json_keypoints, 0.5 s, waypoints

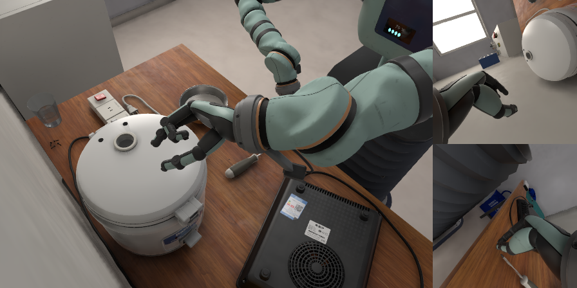R 276 -127 44, 14 -1 -99, 7 100 0, 0, tips 13 34 104, 14 45 106, 5 38 52. L 724 -47 426, 85 -25 -47, 28 96 0, 15, tips 13 -20 104, 13 -59 105, 5 -37 62. Camera 834 185 778, -39 -45 -80, -76 65 1
{"right": {"points": [260.2, -126.2, 162.4, 275.7, -137.1, 43.5, 277.1, -117.2, 43.5], "thumb": [12.7, 34.2, 104.4], "index": [13.7, 44.5, 105.7], "middle": [5.3, 37.9, 52.5]}, "left": {"points": [621.8, -16.6, 482.6, 728.5, -29.5, 426.4, 718.6, -63.5, 426.4], "thumb": [12.8, -19.9, 104.4], "index": [12.6, -59.0, 105.0], "middle": [5.0, -36.8, 62.5]}}

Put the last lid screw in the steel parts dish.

{"right": {"points": [304.3, -206.8, 192.1, 319.8, -217.8, 73.2, 321.3, -197.7, 73.3], "thumb": [13.8, 42.8, 101.6], "index": [15.0, 35.8, 102.7], "middle": [5.3, 37.9, 52.3]}, "left": {"points": [621.7, -16.6, 482.8, 728.3, -29.7, 426.6, 718.4, -63.3, 426.6], "thumb": [13.0, -19.9, 104.4], "index": [12.4, -59.2, 105.0], "middle": [5.0, -36.7, 62.8]}}
